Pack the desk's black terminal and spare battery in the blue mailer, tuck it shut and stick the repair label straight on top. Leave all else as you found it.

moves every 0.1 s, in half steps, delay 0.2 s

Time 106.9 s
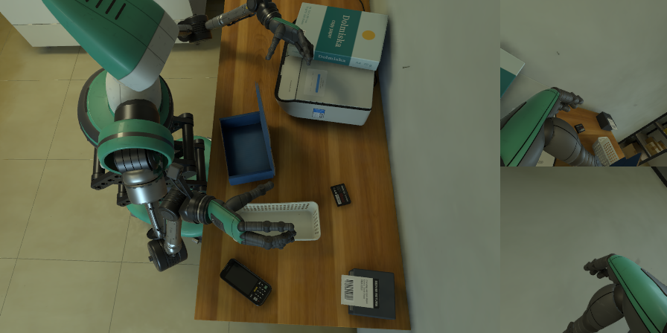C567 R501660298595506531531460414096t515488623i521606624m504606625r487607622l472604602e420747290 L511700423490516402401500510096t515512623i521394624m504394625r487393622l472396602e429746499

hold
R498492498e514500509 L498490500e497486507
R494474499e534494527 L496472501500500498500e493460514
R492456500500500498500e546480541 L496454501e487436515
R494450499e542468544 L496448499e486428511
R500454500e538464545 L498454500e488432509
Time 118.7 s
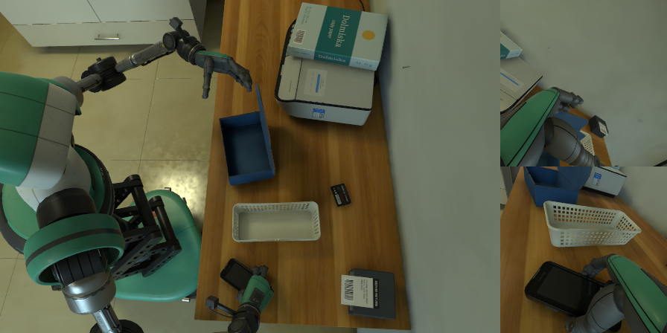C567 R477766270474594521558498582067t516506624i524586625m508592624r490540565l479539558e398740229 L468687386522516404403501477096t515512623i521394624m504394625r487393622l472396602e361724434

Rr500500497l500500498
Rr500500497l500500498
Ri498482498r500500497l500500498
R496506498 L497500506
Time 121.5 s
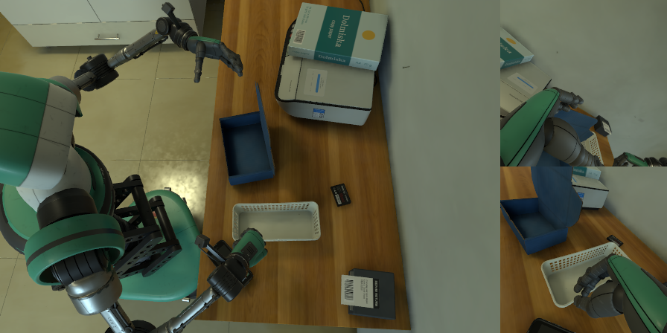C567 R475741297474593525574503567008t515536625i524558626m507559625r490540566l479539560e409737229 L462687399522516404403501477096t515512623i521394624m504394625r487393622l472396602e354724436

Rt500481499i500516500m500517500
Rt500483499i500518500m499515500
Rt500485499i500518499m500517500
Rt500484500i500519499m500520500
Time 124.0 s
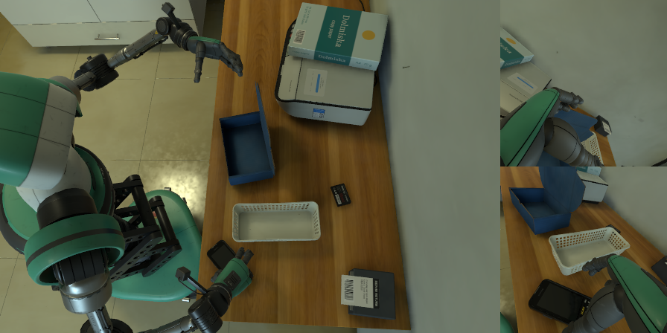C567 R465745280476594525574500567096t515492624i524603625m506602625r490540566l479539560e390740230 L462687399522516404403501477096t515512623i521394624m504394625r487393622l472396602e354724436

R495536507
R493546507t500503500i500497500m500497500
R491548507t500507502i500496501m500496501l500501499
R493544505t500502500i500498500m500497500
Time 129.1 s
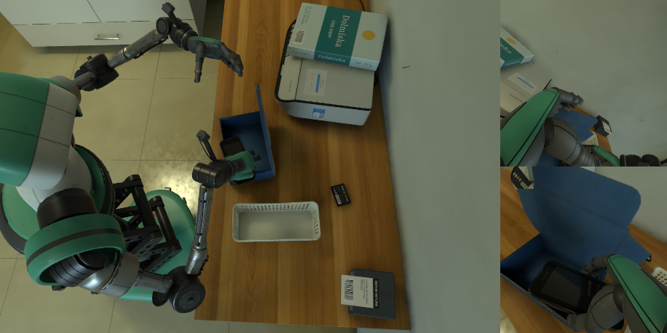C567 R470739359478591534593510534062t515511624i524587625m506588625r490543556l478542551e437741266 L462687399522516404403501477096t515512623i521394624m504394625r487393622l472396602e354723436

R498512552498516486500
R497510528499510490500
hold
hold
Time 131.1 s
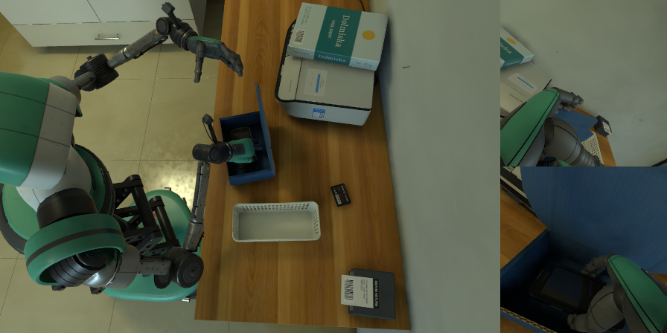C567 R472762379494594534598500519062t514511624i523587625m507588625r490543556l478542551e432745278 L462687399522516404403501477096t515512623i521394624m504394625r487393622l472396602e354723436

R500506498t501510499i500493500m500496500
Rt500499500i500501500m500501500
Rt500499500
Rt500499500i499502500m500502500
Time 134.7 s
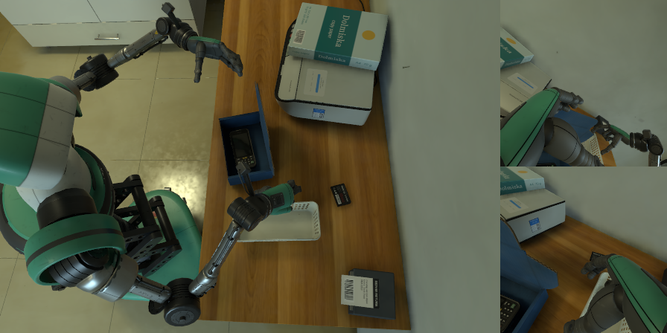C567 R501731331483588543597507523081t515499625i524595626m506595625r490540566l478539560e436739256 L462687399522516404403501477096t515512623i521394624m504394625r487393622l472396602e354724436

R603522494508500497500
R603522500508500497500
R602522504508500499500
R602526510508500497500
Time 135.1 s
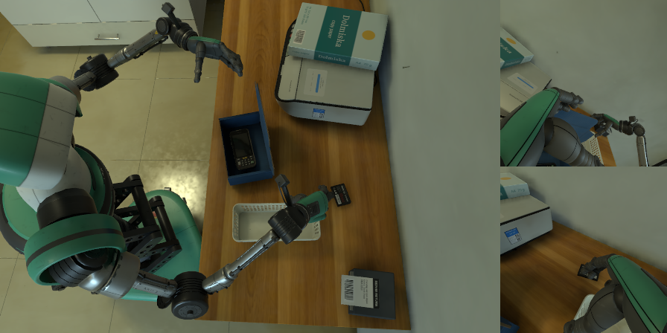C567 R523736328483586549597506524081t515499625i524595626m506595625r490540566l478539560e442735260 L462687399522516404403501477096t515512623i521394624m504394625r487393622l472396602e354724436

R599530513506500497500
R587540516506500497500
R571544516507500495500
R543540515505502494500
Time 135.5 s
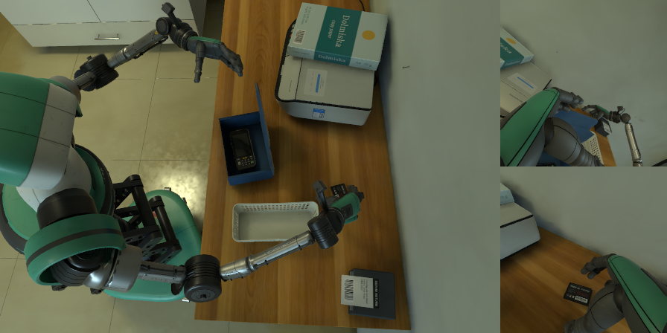C567 R545742330483583554597504526081t515499625i524595626m506595625r490540566l478539560e452726269 L462687399523516404403501477096t515512623i521394624m504394625r487393622l472396602e354724436

R518528514502502496500
R505516509
R500506504500500498500
R500500500
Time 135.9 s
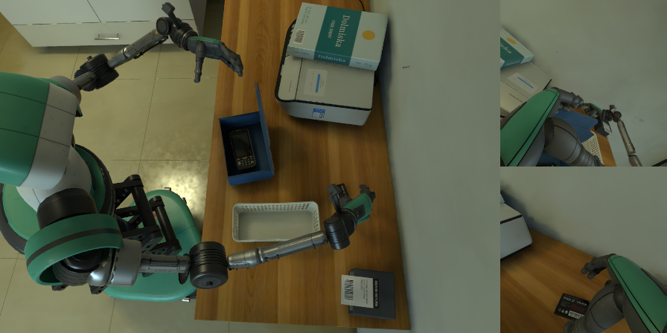C567 R553749333484581557597501525081t515499625i524595626m506595625r490540566l478539560e456719277 L462687399522516404403501477096t515512623i521394624m504394625r487393622l472396602e354724436

hold
hold
Rt500499500i499502500m500494499
Rt500495500i496505500m499473491
Rt500492499i493508499m499458474
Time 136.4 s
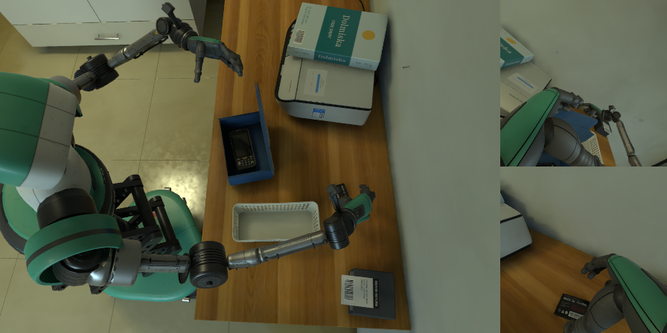C567 R553750333485581557597500525081t515499625i524595626m506595625r490540566l478539560e456720277 L462687399522516404403501477096t515512623i521394624m504394625r487393622l472396602e354724436

Rt500491498i493508498m500461461
Ri498504499m500478463
Ri498502499m500494479
Rm501498493
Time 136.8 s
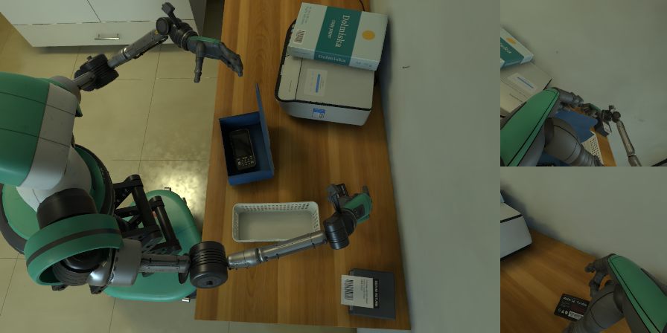C567 R553750333485581557597500525071t515490623i517605624m505547591r490540566l478539560e456720277 L462687399522516404403501477096t515512623i521394624m504394625r487393622l472396602e354724436

Rm501499495
hold
hold
hold
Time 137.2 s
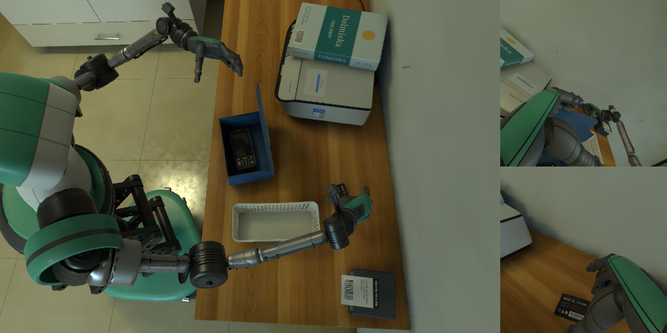C567 R553750333485581557597500525072t515488623i516606624m506544576r490540566l478539560e456720277 L462687399522516404403501477096t515512623i521394624m504394625r487393622l472396602e354724436

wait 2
R500500502t500502501i499497501
R498506504t500512502i499488502
R497512506t500516501i499484499
R497518510t500513498i500487496
R495522511t500509493i500491491
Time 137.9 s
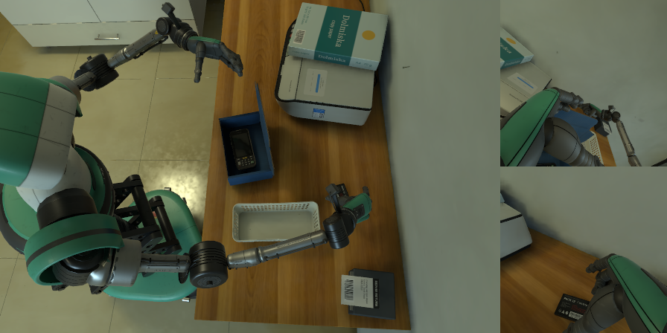C567 R553750334485581557597500525066t515492624i515601625m507543574r490540566l478539560e456720277 L462687399522516404403501477096t515512623i521394624m504394625r487393622l472396602e354724436

R495524511t500505493i500495492
R495524511t500503495
R495524511t500502497i501500500
R497524512t498501497i500500499
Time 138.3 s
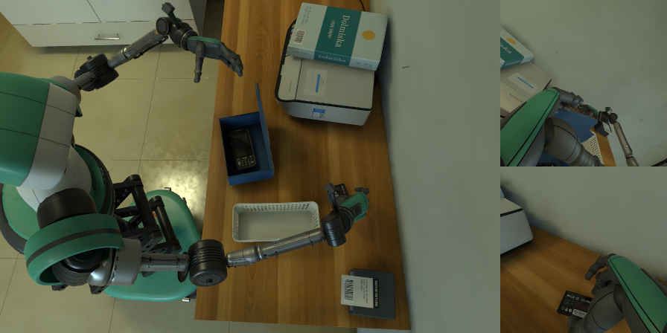C567 R552755336485581557597500525041t515508619i515584617m507543574r490540566l478539560e455721278 L462687399522516404403501477096t515512623i521394624m504394625r487393622l472396602e354724436

R497522512t499501497
R495522511t501501498
R495522509t501500499
R497522508
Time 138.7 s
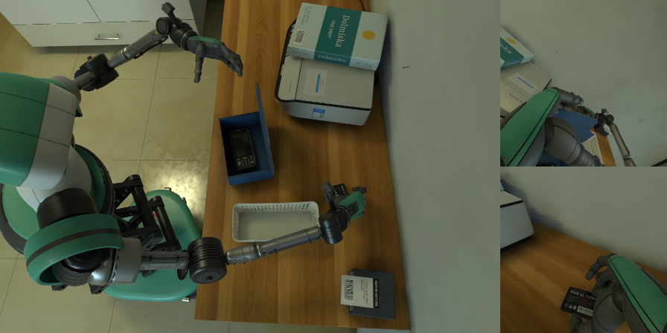C567 R551760338485581557597500525039t514510615i515583615m507543574r490540566l478539560e454722280 L462687399522516404403501477096t515512623i521394624m504394625r487393622l472396602e354724436

R500522504
R500518502
R500518500
R500516500
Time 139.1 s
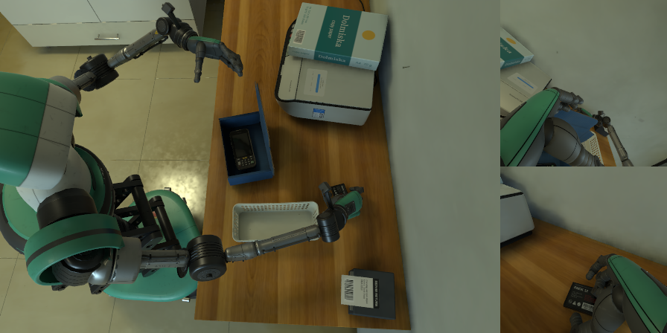C567 R551765340485581557597500525038t515510614i515583615m507543574r490540566l478539560e454722282 L462687399522516404403501477096t515512623i521394624m504394625r487393622l472396602e354724436

R500514500
R498512500
hold
hold
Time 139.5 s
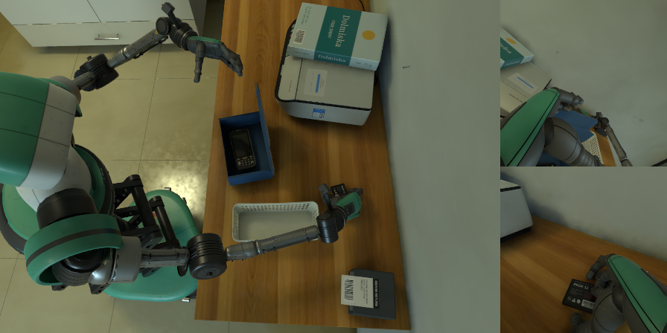C567 R551768340486581557597499525038t515510614i515583615m507543574r490540566l478539560e454722283 L462687399522516404403501477096t515512623i521394624m504394625r487393622l472396602e354723436

R498510500t500503496i500497496
R498508500t501506493i501495493
R498510500i501495494
R498512500t501504497i501496497
R496514500t501504499i501496500
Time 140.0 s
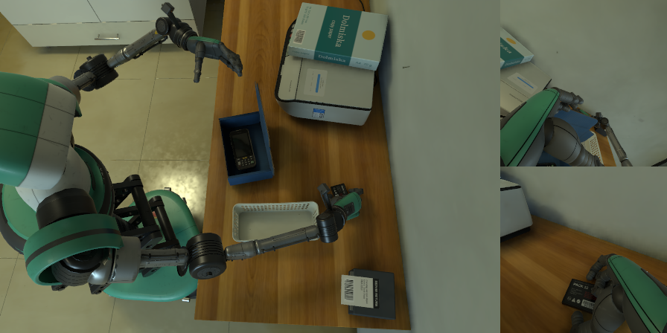C567 R551768340486581557597499525033t515514610i515580610m507543574r490540566l478539560e454722283 L462687399522516404403501477096t515512623i521394624m504394625r487393622l472396602e354724436

Rt501505499i501495500
Rt501505500i501495500
Rt500501500i500499500
Ri500497498l501500499
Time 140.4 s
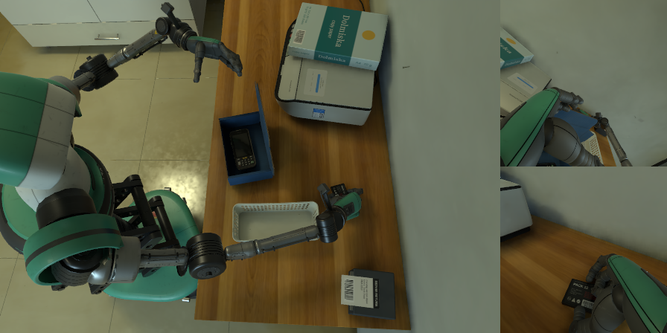C567 R551768340486581557597499525025t516519607i517575608m507543574r490540566l478539560e454722283 L462687399522516404403501477096t515512623i521394624m504394625r487393622l472396602e354724436

Rt500504499i501494498m500500497r500501498l501500497
R498508500t500506498i501493497r500500497
R496500500i501493498m500500497l501500497
R496490500m500500497r500500497
R496478500m500500497l501500498
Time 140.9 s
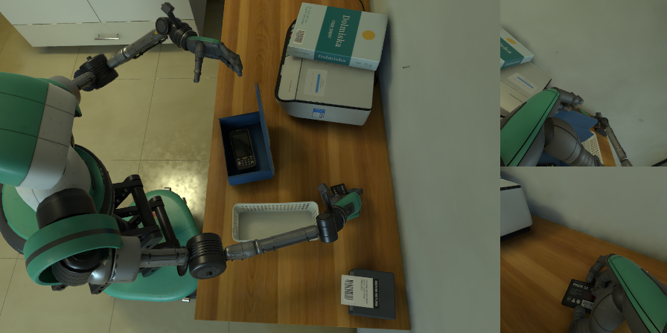C567 R551768340486581556597499525025t517519607i517574608m507544572r490541564l479539557e454722283 L462687399522516404403501477096t515512623i521394624m504394625r487393622l472396602e354724436

R500466500m500500497r500500497l500500498
R500462498
R500460500m500500497r500501497l500500498
R500460500
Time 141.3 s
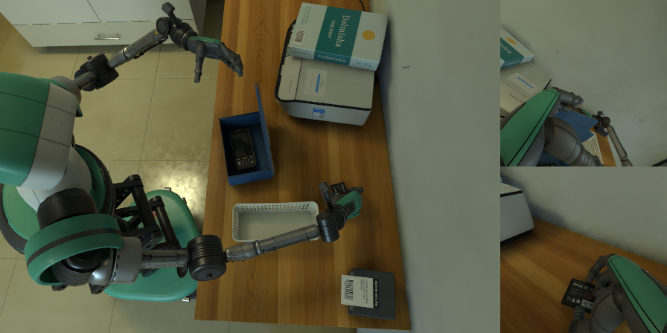C567 R551764340485581557597500525025t517519607i517574608m507544568r490540561l479539555e454723282 L462687399522516404403501477096t515512623i521394624m504394625r487393622l472396602e354724436

R500466500m500500497r500501497l500501498
R498474500
R498486500
Rm500501499r500501499l500501499
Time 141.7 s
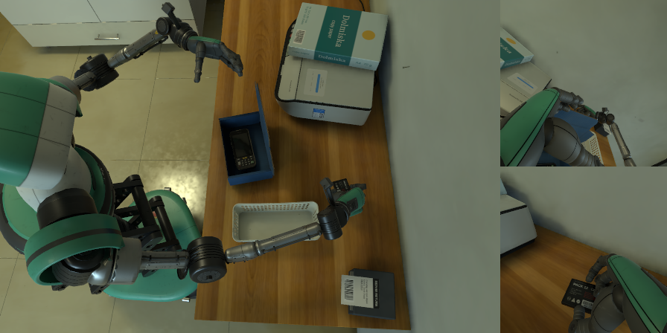C567 R551756340485581557597500525025t517519607i517575608m507544565r490541558l478540553e454722280 L462687399522516404403501477096t515512623i521394624m504394625r487393622l472396602e354723436

hold
hold
R491494505500496500500
R479486512500490500500
R461478522500480500500
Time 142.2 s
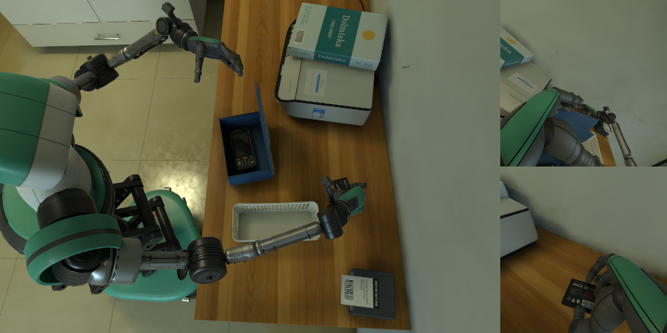C567 R551755340485581557597500525026t517519607i517575608m507545563r490542556l478541551e454722280 L462687399522516404403501477096t515512623i521394624m504394625r487393622l472396602e354724436

R446470530500474500500
R438464535500472500500
R438466535500472500500
R453474527500478500500
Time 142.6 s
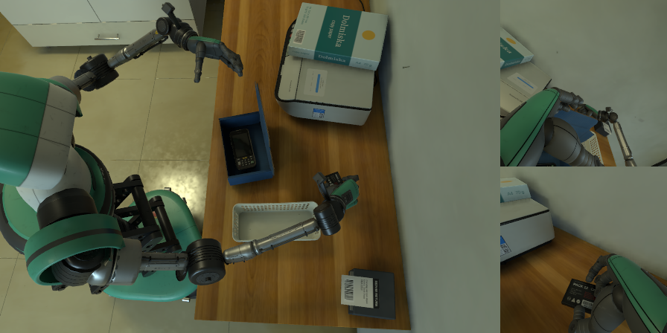C567 R543750344478581554593500538026t517519607i517575608m507545563r490542556l478541551e453724279 L462687399522516404403501477096t515512623i521394624m504394625r487393622l472396602e354724436

R472484515500486500500
R487492507502492502500
hold
hold
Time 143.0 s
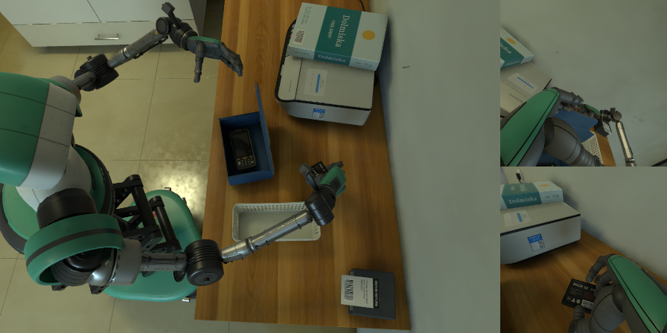C567 R532745350470581550586500551026t517519607i517575608m507545563r490542556l478541551e452726279 L462687399522516404403501477096t515512623i521394624m504394625r487393622l472396602e354724436

hold
B496499500
B484495499
B470490497
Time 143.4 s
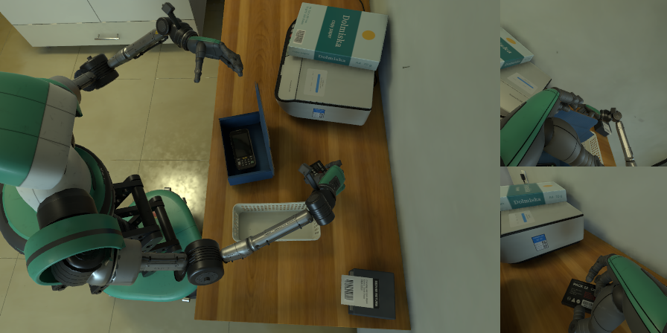C567 R532744350469581550585500553026t517519607i517575608m507545563r490542556l478541551e452726279 L462687399522516404403501477096t515512623i521394624m504394625r487393622l472396602e354724436

R493492493500500498500 B461487496
B463488497
B475492498
hold
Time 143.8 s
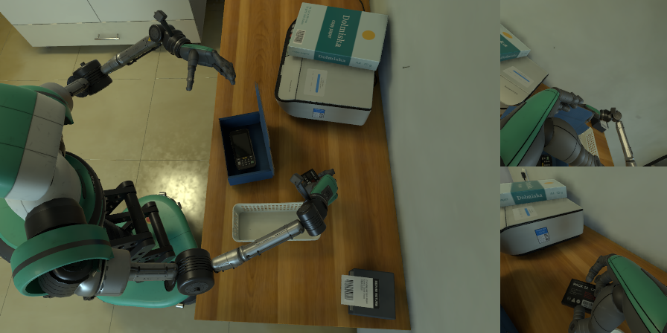C567 R524745341469581550585500552026t517519607i517575608m507545563r490542556l478541551e444726271 L455687391522515404402500478096t515512623i521394624m504394625r487393622l472396602e346724428

hold
hold
hold
hold
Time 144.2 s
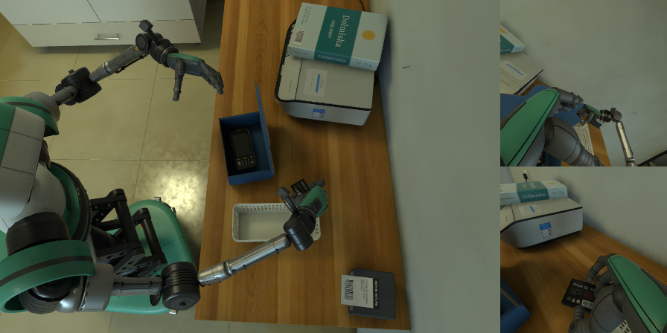C567 R519745336470581550586500552026t517519607i517575608m507545563r490542556l478541551e438726266 L450687386522516404402501478096t515512623i521394624m504394625r487393622l472396602e342724423

hold
R500500500
hold
hold
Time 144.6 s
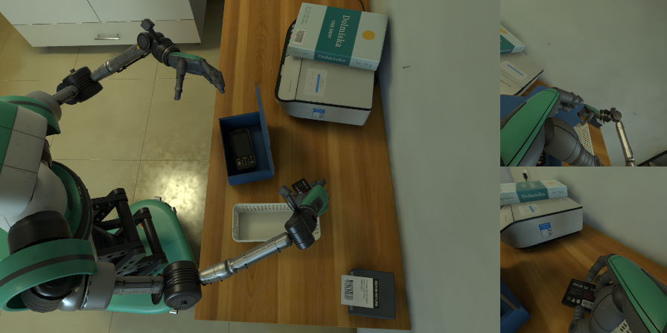C567 R519744335470581550585500552026t517519607i517575608m507545563r490542556l478541551e439726266 L450687385521516404402501478096t515512623i521394624m504394625r487393622l472396602e342723423

hold
hold
Rt498506498r500501499l500501500 L498496500496500502500
L498490500490500503500
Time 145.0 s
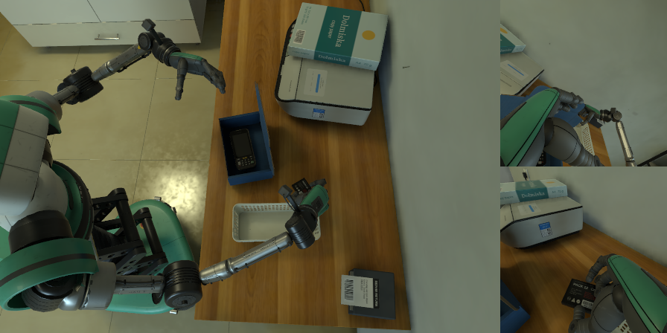C567 R519744336469581550585500552026t517519607i517575608m507545563r490542556l478541551e439726266 L450687386521516404402501478096t515512623i521394624m504394625r487393622l472396602e342724423

L496482498481502504500e496498502
L492474497471504507500e494498503
L490468501463504510500e492498503
L490462503454506513500e492498503
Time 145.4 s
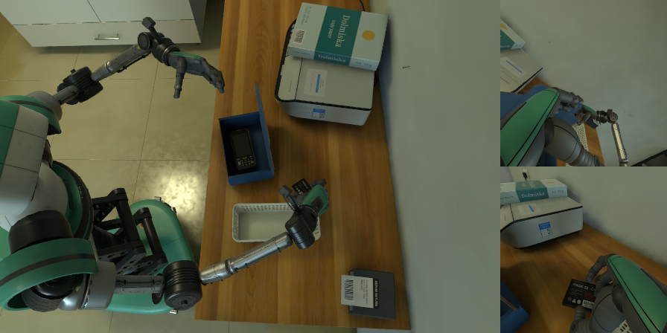C567 R519744336469581550585500552026t515519607i517575608m507545563r490543556l478542551e439726266 L450685385521509403402497479096t515512623i521394624m504394625r487393622l472396602e342723423

L489452507446506516500e492498503
L488448515440508520500e490498503
L488446523431512523500e488496503
L491444531425514528500e488496503
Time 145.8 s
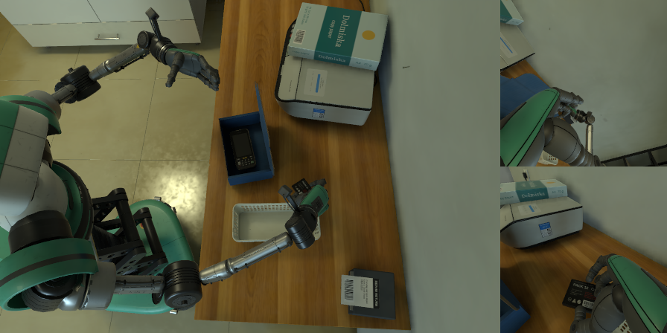C567 R519744336469581550585500552026t515519607i517575608m507545563r490543556l478542551e439726266 L447675386517478404403481487096t515512623i521394624m504394625r487393622l472396602e340723424

L492446541418516532500e485496505
L495450552412518533500e483496504
L500458562408522537500e483496504
Rt501506498i501492498 L503468571404526538500e485496505
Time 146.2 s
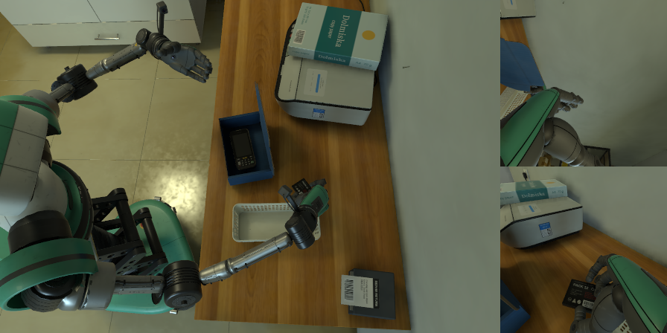C567 R519744336469581550585500552026t515519607i517575608m507545563r490543556l478542551e439726266 L445662394518434427409461513096t515512623i521394624m504394625r487393622l472396602e337722425

L508480575399530540500e483494504
L514492578395532541500e483494504
L516508578393534541500e483494504
L518524576391534541500e481496504
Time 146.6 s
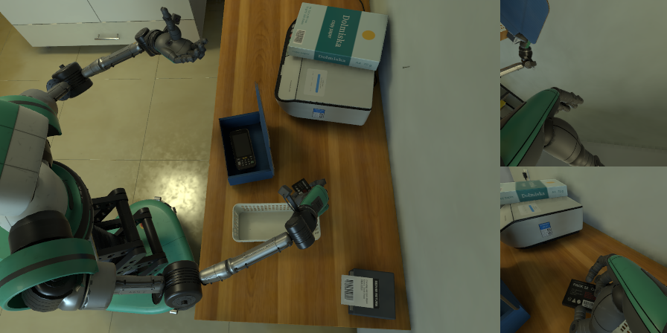C567 R519745336469581550585500552026t516519607i517575608m507545563r490543555l478542551e439726266 L447654411534408482428462558096t515512623i521394624m504394625r487393622l472396602e333720426

L521538573389534541500e484494502
L523552567389534539500e484496500
L522566561392530537500e486496501
L521578552392526537500e488500501
